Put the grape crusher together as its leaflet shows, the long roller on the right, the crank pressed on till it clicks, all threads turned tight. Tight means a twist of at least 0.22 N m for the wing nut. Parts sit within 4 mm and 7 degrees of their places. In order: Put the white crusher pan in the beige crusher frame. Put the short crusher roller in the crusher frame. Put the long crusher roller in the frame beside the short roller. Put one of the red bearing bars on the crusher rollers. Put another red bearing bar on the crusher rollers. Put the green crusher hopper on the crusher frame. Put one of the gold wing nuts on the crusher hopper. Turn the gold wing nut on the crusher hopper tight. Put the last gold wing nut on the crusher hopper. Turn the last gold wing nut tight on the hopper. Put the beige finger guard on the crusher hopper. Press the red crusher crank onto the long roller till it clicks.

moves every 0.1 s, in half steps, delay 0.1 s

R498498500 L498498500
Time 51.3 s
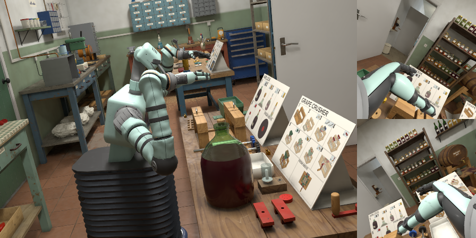C516 R509559595541524588591495459081t513490603i518589604m503590605e469623555 L524560748551526418417489445081t513510603i518411604m503411605e462606809

Le487492503
L496496501e468482507
L496496501e453474510
Le449468509
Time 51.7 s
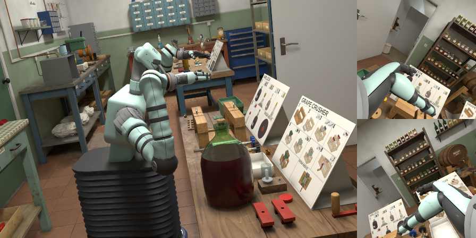C516 R509559595541524588591495459081t513490603i518589604m503590605e469623555 L524560748551526418417489445081t513510603i518411604m503411605e458605810

Re502502502 Le454470506
Le456468503
Le457466501
Le459466499
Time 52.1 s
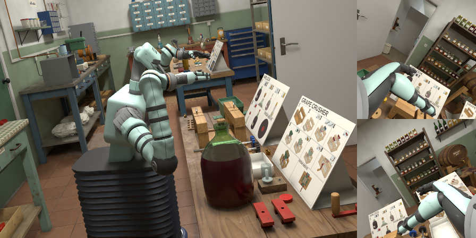C516 R509559595541524588591495459081t513490603i518589604m503590605e469623555 L524560748551526418417489445081t513510603i518411604m503411605e447598811

Le460466497
Le458462495
Le461460493
Le461460491
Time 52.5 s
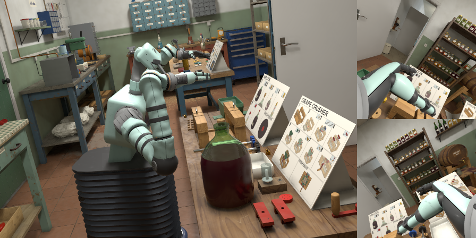C516 R509559595541524588591495459081t513490603i518589604m503590605e470623555 L524560748551526418417489445081t513510603i518411604m503411605e438590811

Le461458489
hold
Le493488496
hold
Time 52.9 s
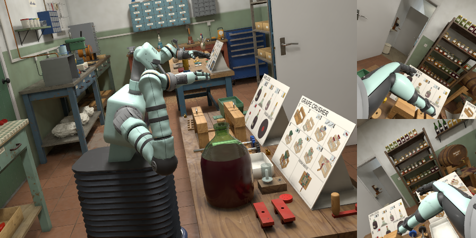C516 R509559594541524588591495459081t513490603i518589604m503590605e469623555 L524560748551526418417489445081t513510603i518411604m503411605e430583809

hold
hold
R496494501 L496494499
R494484501e467488484 L494486501e503494503
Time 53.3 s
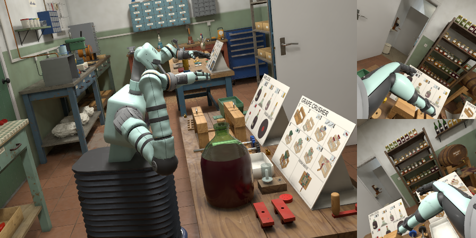C516 R509559595541524588591495459081t513490603i518589604m503590605e469623555 L524560748551526418417489445081t513510603i518411604m503411605e430582809

R492470500500500498500e432470473 L494472501500500498500e505482505
R490458500e422454474 L490456500e503464507
R492450500500500498500e427442478 L490448500e507456506
R494446499e436434482 L496446501e513456507
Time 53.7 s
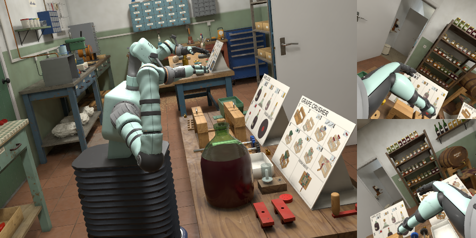C516 R508551595541524588591494459081t513490603i518589604m503590605e458616550 L523552748551526418417490445081t513510603i518411604m503411605e430578810

R498454500e449442489 L500454500500500500500e509456506
R502458500e457446492 L502456500e503456505
R500462500e464452496 L500462500e502458502
R498462500e466452496 L498462500e502458502
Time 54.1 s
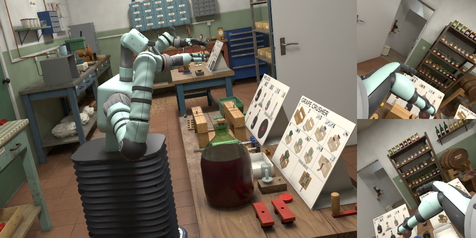C516 R508541595541524588591494459081t513490603i518589604m503590605e446602547 L523542748551526418417490445081t513510603i518411604m503411605e431568811

R498462500e466450496 L498462500e502458502
R498460498e466446495 L500460502e502458502
R500462500e470448495 L500462502e503462503
R502464500e470448495 L500464500e505462503
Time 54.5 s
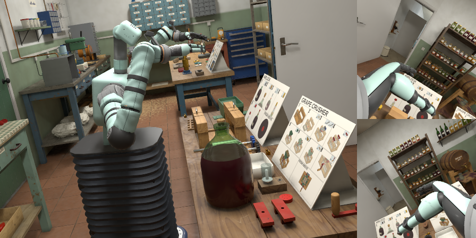C516 R508532595541524588591494459081t513490603i518589604m503590605e438590546 L523534748551526418417490445081t513510603i518411604m503411605e432559812

R502464498500500502500e466444495 L502464498e504460501
R500470500e464446494 L502468500e504464501
R500480500e464456496 L500478500500500502500e503472503
R502492498e474472496 L500492500e505488503
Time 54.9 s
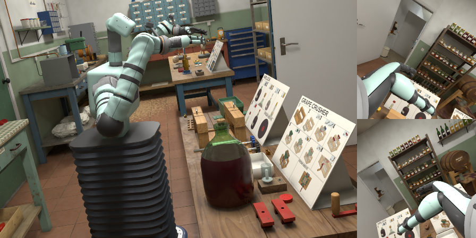C516 R508526595541524588591494459081t513490603i518589604m503590605e431578545 L524527748551526418417489445081t513510603i518411604m503411605e432551812

R500498500e488488497 Le506500501
L500498500
hold
hold
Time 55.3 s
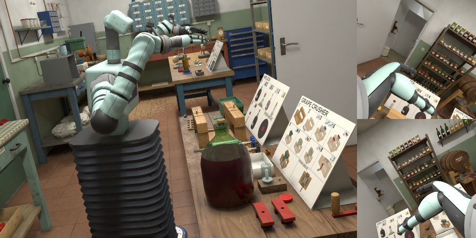C516 R509526595541524588591495459081t513490603i518589604m503590605e427575544 L525527748551526418417489445081t513510603i518411604m503411605e433550812

hold
R493494503504500501500
R492490510510496502500e500498500
R489484520520490504500e502496500
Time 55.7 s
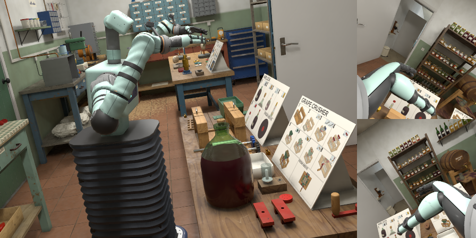C516 R509525595540522589591496460081t513490603i518589604m503590605e427575544 L524527748551526418417489445081t513510603i518411604m503411605e433550812

R486480528533486507500e500500500
R482472533544480512500e500498500
R478464536556474517500e498500500
R472456533567472521500e496504499
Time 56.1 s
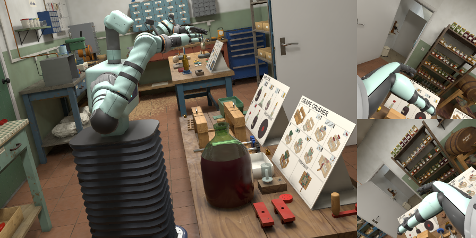C516 R505520602527498596595513473081t513490603i518589604m503590605e427574544 L525527748551526418417489445081t513510603i518411604m503411605e433550812

R469450528577468530500e496506499
R473444519588462538500e498504500
R478442505596458548500e500502502
R488444489602456556500e496506499
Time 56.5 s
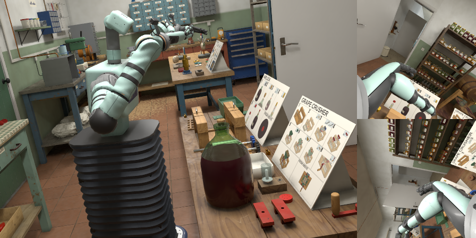C516 R499507607511444582590541516081t513490603i518589604m503590605e426574544 L524527748551526418417489445081t513510603i518411604m503411605e433550812

R500452473609454563500e498504502
R517466461615452573500e500504502
R534484450617450580500e500502502
R547508445620450584500
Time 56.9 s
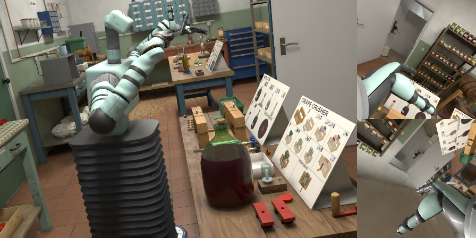C516 R502497598533408521549535580081t513490603i518589604m503590605e425574544 L524527748551526418417489445081t513510603i518411604m503411605e433550812

R557534447620452586500
R561560456620456588500
R560586468619460590500
R551604483613466591500
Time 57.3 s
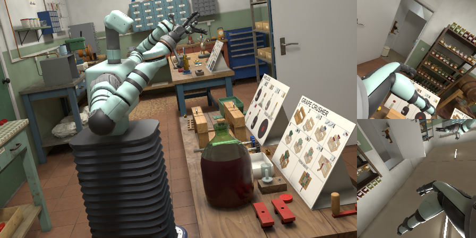C516 R518509586586456472513466593081t513490603i518589604m503590605e425575544 L524527748551526418417489445081t513510603i518411604m503411605e433550812

R537616498607474590500
R520620511601482588500
R506618520592488584500e496498499
R492610527581494580500e497502497
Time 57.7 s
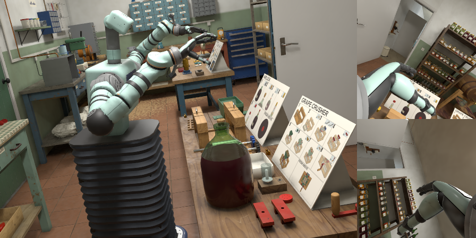C516 R525539586591539488540421547081t513490603i518589604m503590605e423575544 L524527748551526418417489445081t513510603i518411604m503411605e433550812

R481600531570498573500e500498500
R473586529559500566500e496494499
R469570528549502558500e498492500
R468556526536502549500e498494498
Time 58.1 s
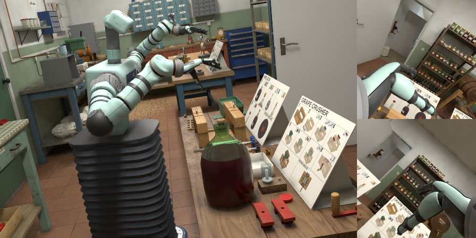C516 R520562594559578520579439509081t513490603i518589604m503590605e423576544 L524527748551526418417489445081t513510603i518411604m503411605e433550812

R471540520526502539500e498496498
R479526514518502529500e498496498
R486514507511502517500e500496500
R493504503505500507500
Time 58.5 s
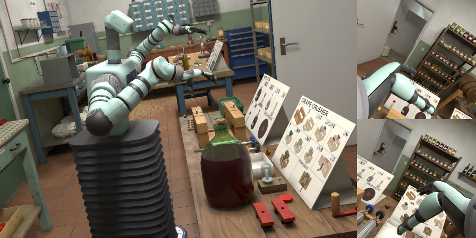C516 R515571598537586535592461497081t513490603i518589604m503590605e423575544 L524527748551526418417489445081t513510603i518411604m503411605e433550812

hold
hold
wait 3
R496494501
hold
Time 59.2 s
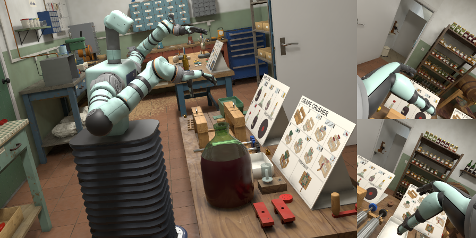C516 R514571598536586536593463497081t513490603i518589604m503590605e423575544 L524527748551526418417489445081t513510603i518411604m503411605e433550812

hold
R509498498
R523498497
R540496495
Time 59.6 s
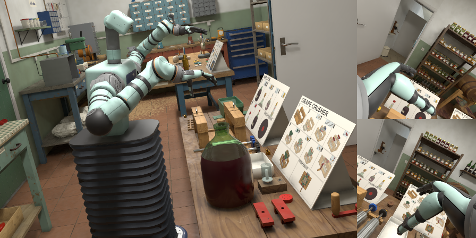C516 R515571598536586536593463497081t513490603i518589604m503590605e423575544 L524527748551526418417489445081t513510603i518411604m503411605e433550812

R555496494
R559498493
R557496494e554514514
R544496496
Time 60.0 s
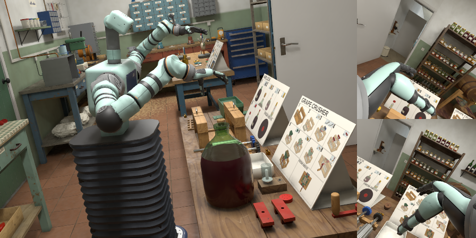C516 R526571597535586536593463497081t513490603i518589604m503590605e433574545 L525527748551526418417489445081t513510603i518411604m503411605e433550812

R528496496
R511496498
R500496498
R498496500
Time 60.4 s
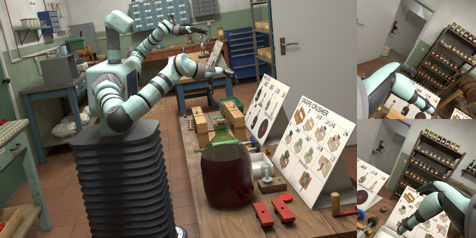C516 R534571596535586536593463497081t513490603i518589604m503590605e439576547 L525527748551526418417489445081t513510603i518411604m503411605e433550812

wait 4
Li501500500m501500500
Li502500500
Lm502500500
hold
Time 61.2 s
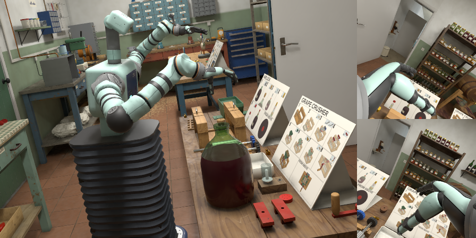C516 R534571596536586536593463497081t513490603i518589604m503590605e439576547 L524527748551526418417489445081t513510603i519411604m504411605e433550812

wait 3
B500499499
B502491491
B505477475
B507463460
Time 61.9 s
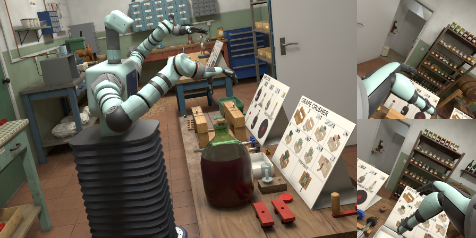C516 R533571594536586535593463496081t513490603i518589604m503590605e438576545 L525527747550525417417489446081t513510603i520411604m505411605e435550810

B508453450
B508450447
B508453450
B507461458
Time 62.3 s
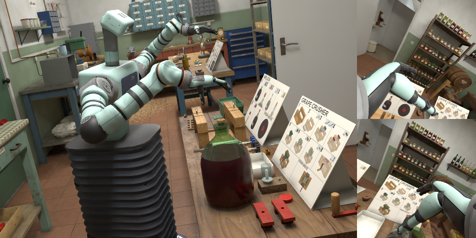C516 R520572556541586531591463483081t513490603i518589604m503590605e418576523 L534527707538527411410489458081t513510603i520411604m506411605e454549786

B505474472
B503488487
B504490488
B510479476
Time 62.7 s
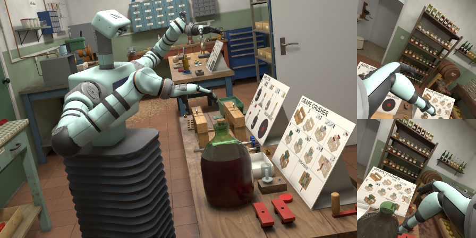C516 R508571534544586527589463475081t513490603i518589604m503590605e406576511 L536526684530526408406489467081t513510603i520411604m506411605e463551770

B515465461
B519456451
B520453448
B519455451
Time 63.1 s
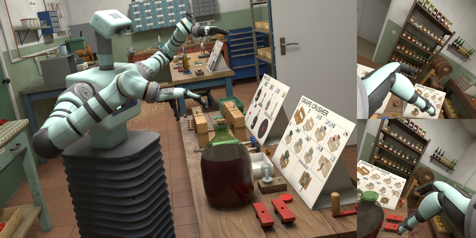C516 R497571511546586521586463465081t513490603i518589604m503590605e390576497 L541527657519526405403489477081t513510603i520411604m506411605e478549747

B516464460
B510477474
B504490488
B507491488
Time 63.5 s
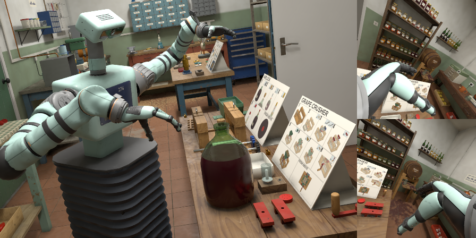C516 R479572481549586516581463454081t513490603i518589604m503590605e373576483 L540526620508527404401489489081t513510603i520411604m506411605e489551722

B515481475
B523470462
B529462453
B532459449
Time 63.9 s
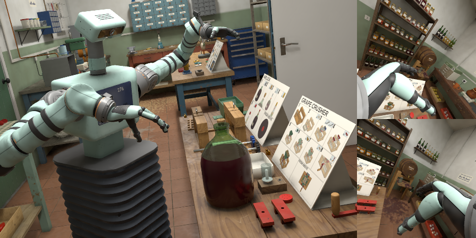C516 R470569471549586511577462449081t513490603i518589604m503590605e364576476 L542527606500525403401488497081t513510603i520411604m506411605e498550705

B530461451
B524469460
B515480474
hold
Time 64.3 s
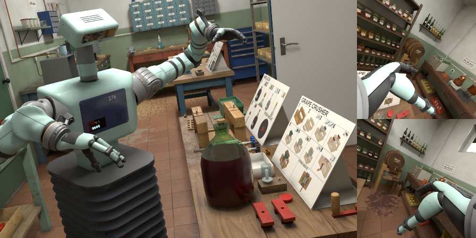C516 R448572437551586506569463438081t513490603i518589604m503590605e344576463 L538527559486527405401489511081t513510603i520411604m506411605e510550670

hold
hold
hold
hold
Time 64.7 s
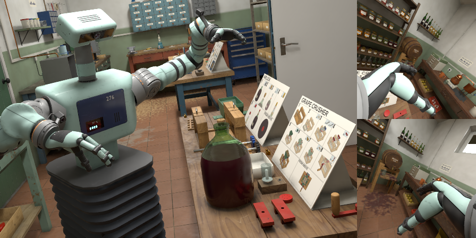C516 R445570438551586503568462437081t513490603i518589604m503590605e342576462 L538527559485525404401489513081t513510603i520411604m506411605e511550666

R496502491
hold
hold
hold
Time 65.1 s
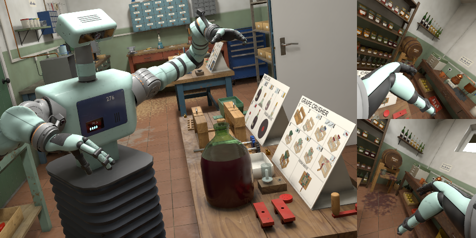C516 R445571436551586504568463437081t513490603i518589604m503590605e342576462 L538527557485526405401489513081t513510603i520411604m506411605e511550666

hold
L502512511500502498500t500497501i500506501m500503500
L505528522501504496500t500492501i500512501m500509500
L510546539501506494500t500489501i500514501m500512500
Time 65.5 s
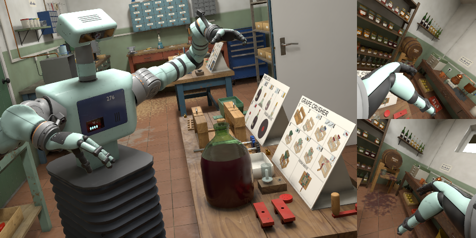C516 R445571437551586504568463437081t513490603i518589604m503590605e342576462 L538528559484526405401489513081t513510603i520412605m506411605e510551667

L512564554504510491500t500488500i500512500m500512500
L514574565505514487500t500489500i500511500m500512500
L516576567506518483500t500489500i500511500m500512500
L516578567509522479500t500487500i500511500m500512500
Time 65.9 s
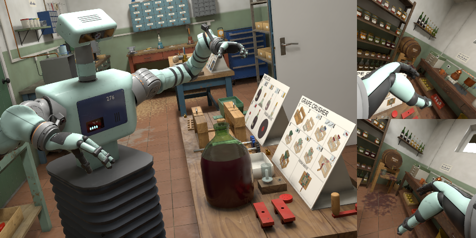C516 R445571437551586504568463437081t513490603i518589604m503590605e342576462 L541542569479529407402496520057t513497604i520429606m505425605e503567674

L514580565511526478500t500488500i500512500m500512500
L512580564512530474500t500489500i500506500m500512500
L511580562511534470500t500490500i500506500m500505500
L512582558512536466500t500497500m500505500
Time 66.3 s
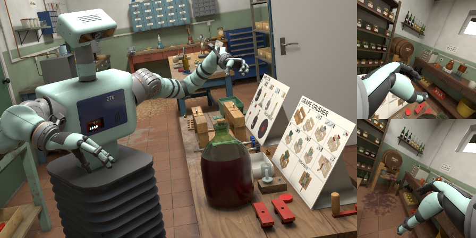C516 R445571437551586504568463437081t513490603i518589604m503590605e342576462 L545561584468539414408511539030t513483605i520442606m505440605e493587675

L512584556514536466500t500496500e497548475
L513584552516536467500t500495499i500504499m500505499e503536476
L513586550514536466500t500498500i500501500m500501500
L514588548514536466500
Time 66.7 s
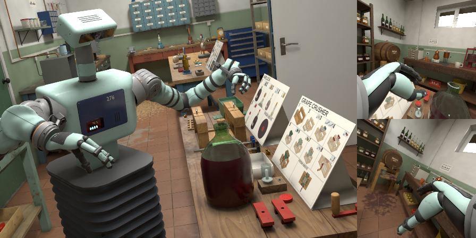C516 R445571437551586504568463437081t513490603i518589604m503590605e342576462 L547581597458555428428528563020t513477605i520445605m505445605e491600669

L513590544513534468500
L513590542513532470500i500499500
L514590540513532470500
L514590538513530470500
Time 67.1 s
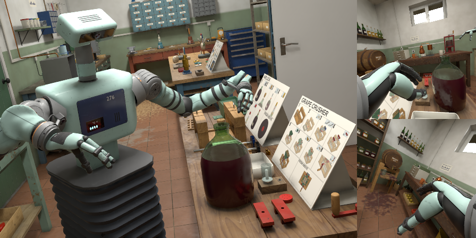C516 R445571437551586504568463437081t513490603i518589604m503590605e342576462 L551602607457571444455537581019t513477605i520445606m505445605e493603665

L514590536512528472500e522512476
L513582532512526476500e522512474
L510572527511522478500e520510476
L507558522508518481500
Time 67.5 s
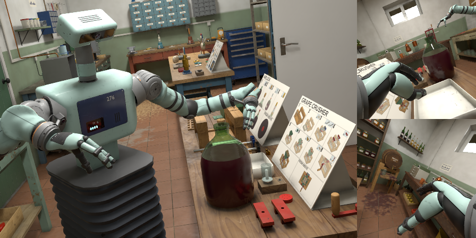C516 R445571437551586504568463437081t513490603i518589604m503590605e342576462 L554623615462583459482537591019t513477605i520445605m505445605e498605660

L506542518507514487500
L502522509
L499504504503502497500
L500498502
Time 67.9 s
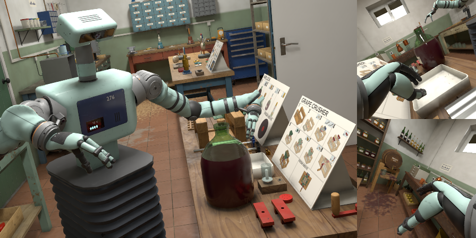C516 R445571437551586504568463437081t513490603i518589604m503590605e342576462 L556634619466588466495535594019t513477605i520445605m505445605e500606657

hold
hold
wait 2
L496494501
L496492501
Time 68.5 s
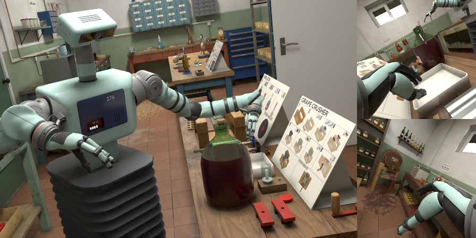C516 R445571437551586504568463437081t513490603i518589604m503590605e342576462 L556634619467588466496534594019t513477605i520445605m505445605e501606657

hold
hold
hold
L497486487500496500500
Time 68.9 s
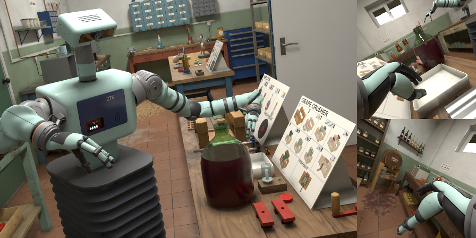C516 R445571437551586504568463437081t513490603i518589604m503590605e342576462 L556633620467588466496534594019t513477605i520445605m505445605e500606657

L496474470500494500500
L494458454498490500500
L491444439498486500500
L489436428498484502500e493518486
